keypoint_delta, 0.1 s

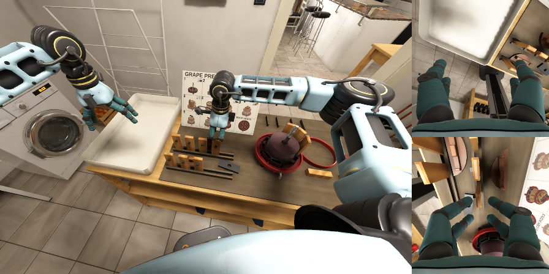R 50 443 362, 1 100 0, 23 0 97, 25, tips 19 -21 131, 19 21 131, -19 20 130, -19 -21 131. L -313 333 335, 0 100 0, 97 0 25, 112, tips 19 66 131, 19 -66 131, -19 -66 131, -19 66 131. Base. Camera 1462, 0 79 62, 100 0 0

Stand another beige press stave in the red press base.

R497511497501499500497499501i500500500m500500500r500500500 L500500500 B500500500
